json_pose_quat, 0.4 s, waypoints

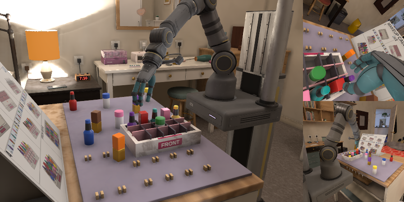R 496 176 138, 4 2 -100, 81 58 4, 35, tips 12 21 104, 18 69 105, 3 69 105. Base. Camera 767 843 377, -38 -87 -32, -92 39 2
{"arm": {"position": [0.496, 0.176, 0.138], "rotation": [0.011, 0.459, 0.888, 0.018], "gripper": 0.035, "thumb": [0.012, 0.021, 0.104], "index": [0.018, 0.069, 0.105], "middle": [0.003, 0.069, 0.105]}, "base": [0.000, 0.000, 0.000]}

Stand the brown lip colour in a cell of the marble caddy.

{"arm": {"position": [0.627, 0.077, 0.114], "rotation": [0.000, 0.375, 0.927, -0.002], "gripper": 0.036, "thumb": [0.011, 0.021, 0.104]}}
